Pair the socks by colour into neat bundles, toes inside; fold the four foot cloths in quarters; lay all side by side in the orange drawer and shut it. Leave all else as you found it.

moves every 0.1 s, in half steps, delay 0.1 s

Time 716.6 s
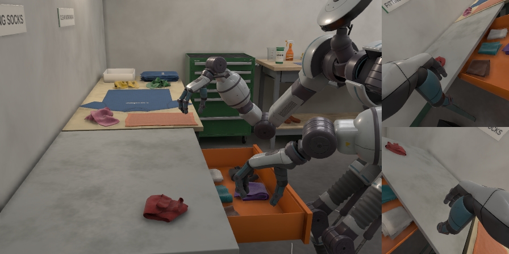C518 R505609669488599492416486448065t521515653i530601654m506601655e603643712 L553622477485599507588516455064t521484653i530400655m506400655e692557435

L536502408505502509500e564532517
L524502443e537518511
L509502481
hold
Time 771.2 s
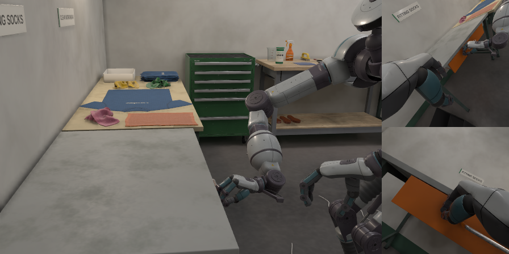C518 R529669551423556469448417479000t521550653i530565654m506560652e585606675 L594622469481598510586521454064t521484653i530400655m506400655e736562443

hold
R486504500
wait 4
R484504500
hold
R482506500500500498500
hold
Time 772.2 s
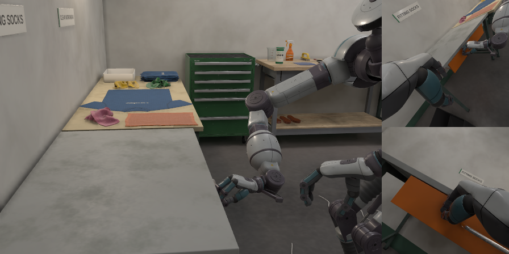C518 R528668551423555469449417479000t521549653i530564654m506558651e585606674 L594622469481598510586521454064t521484653i530400655m506400655e736562443

hold
R500504502
R518504502e501498506
R530500502t500502500i499499500m500506503e501500506
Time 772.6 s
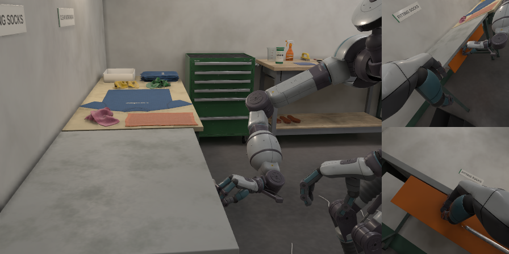C518 R529669551423556470449417479000t521550653i530565654m506562652e586606675 L593622469481598510586521454064t521484653i530400655m506400655e736562443

R538496501t501499500i499502500m500504501e501502508
R540496503t501494501i500508501m500507501e503504508
R538492505t501498500i500503500m500502500e503502508
R535492507t500496500i500504500m500504500e503502510
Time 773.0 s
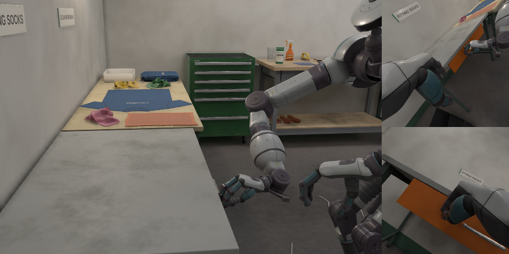C518 R537668552423556469448417479002t521547653i530569655m506569654e586606677 L593622469481598510586521454064t521484653i530400655m506400655e736562443

R534492504500500498500t500499500i500501500m500501500e503502510
R533488506501500496500t500495500i500505500m500505500e500496512
R533484506503498494500t500498500i500502500m500502500
R533482508503498492500t500495500i500504500m500504500
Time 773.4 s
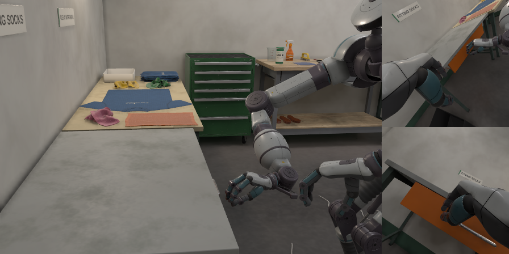C518 R545666553425558469446418478008t521544653i530573655m506572654e586606679 L593622469481598510586521454064t521484653i530400655m506400655e736562443

R531480510503498492500t500499500i500501500m500501500
R529478512503498490500t500496500i500504500m500504500e493482519
R529476512505498491500t500499500i500501500m500501500
R529476512506498489500t500495500i500504500m500505500
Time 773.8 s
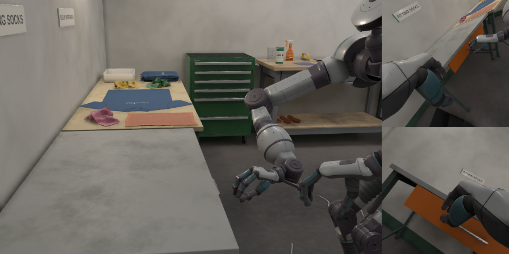C518 R551661556429563469442423475015t521541653i530576655m506576654e585603684 L593622469481598510586521454064t521484653i530400655m506400655e736562443

R527476512506498489500t500498500i500501500m500501500
R527474512506496489500t500496500i500504500m500504500e492474517
R524474513504496488500t500499500i500502500m500501500
R522476513504498488500t500496500i500505500m500504500
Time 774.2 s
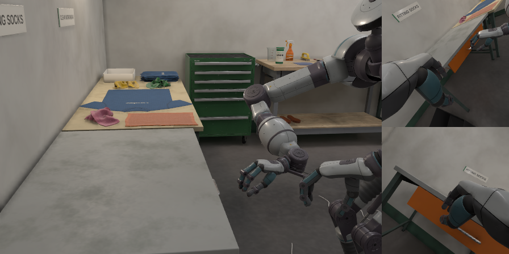C518 R558656558435570471436429471022t521537653i530579655m506579654e584598689 L593622469481598510586521454064t521484653i530400655m506400655e736562443

R522476513505498491500t500499500i500501500m500501500
R522476513505498491500t500496500i500504500m500504500
R520476515505498491500t500499500i500501500m500501500e494474517
R518478516505496491500t500495500i500504500m500505500e494470517
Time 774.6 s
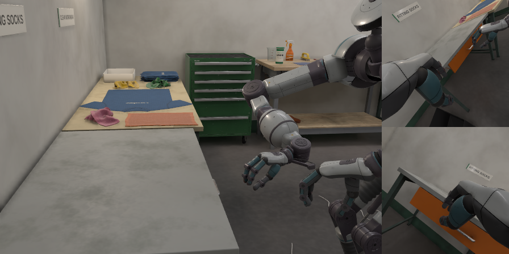C518 R563651561441576472432435468028t521534653i530582655m506582654e583594693 L593622469481598510586521454064t521484653i530400655m506400655e736562443

R516476516503496490500t501498500i500501500m500501500e495472522
R518478518503498490500t501495500i500504500m500504500e497476524
R515476520505498491500t500499500i500501500m500501500
R515474522506496489500t500496500i500504500m500504500
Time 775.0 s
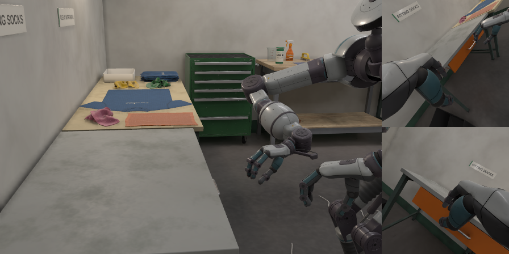C518 R567647565447580473428440464035t522530653i530585655m506585654e583588697 L593622469481598510586521454064t521484653i530400655m506400655e736562443

R515476522506496489500t500499500i500501500m500501500
R513474522505498491500t500496500i500504500m500504500
R511476524505498491500t500499500i500501500m500501500e499468524
R511476526506496489500t500496500i500504500m500504500e498460528
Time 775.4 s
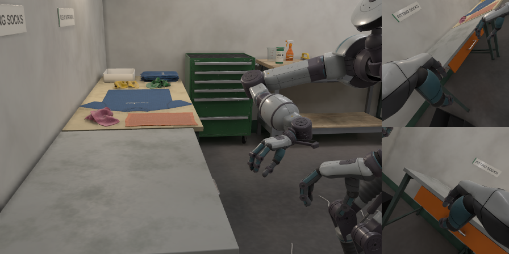C518 R570641570454585475425447460041t521528653i530589655m506589654e583582703 L593622469481598510586521454064t521484653i530400655m506400655e736562443

R509476523505496491500t500493500i500507500m500507500e499460526
R506484515503498494500t500490500i500510500m500510500e502480516
Rt500489500i500511500m500511500
Rt500489500i500511500m500511500
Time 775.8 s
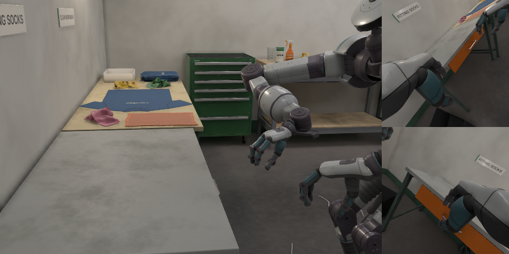C518 R572637574459588477423453457057t521520653i530597655m506597655e583577707 L593622469481598510586521454064t521484653i530400655m506400655e736562443

Rt500488500i500511500m500511500
Rt500491500i500508500m500508500
Rm500505500
hold
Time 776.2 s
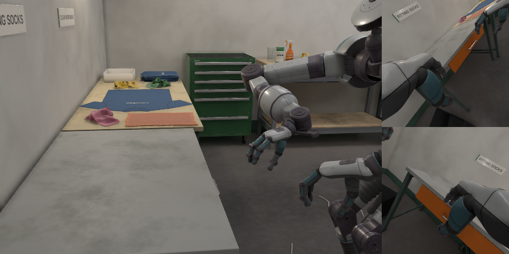C518 R572637574459588477423453457082t521507653i530609655m506609655e583577707 L593622469481598510586521454064t521484653i530400655m506400655e736562443

hold
hold
hold
hold
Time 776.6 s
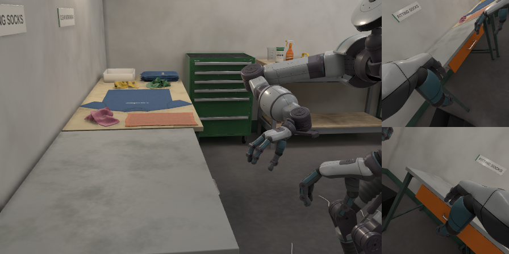C518 R572637574459588477423453457084t521506653i530610655m506611655e583577707 L593622469481598510586521454064t521484653i530400655m506400655e736562443

hold
hold
hold
hold
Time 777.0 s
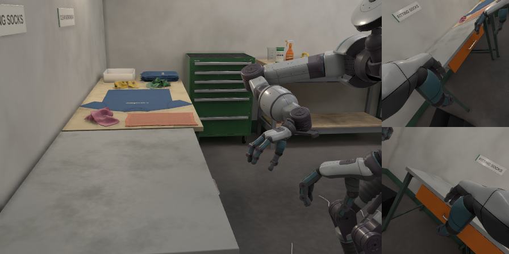C518 R572637574459588477423453457084t521506653i530610655m506611655e583577707 L593622469481598510586521454064t521484653i530400655m506400655e736562443

done
